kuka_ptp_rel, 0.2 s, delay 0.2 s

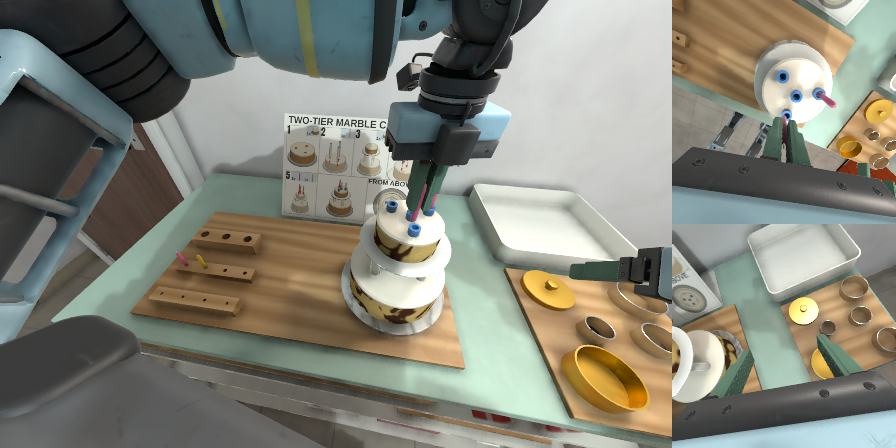R joints 99 58 -45 136 66 -103 64, 477 -266 226, 60 0 -80, -1 -100 -1, 88. L joints 150 11 -96 83 -61 93 -85, 483 4 283, 0 0 -100, 39 -92 0, 7. Torso joints 367. Base. Head 20 43. Camera 206 28 473, 69 25 -68, 34 -94 0

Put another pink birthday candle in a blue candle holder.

L: PTP_REL {A1 -0.06, A2 -0.17, A3 -0.01, A4 -0.17, A5 -0.04, A6 -0.02, A7 -0.01}
L: GRIP(6.3)
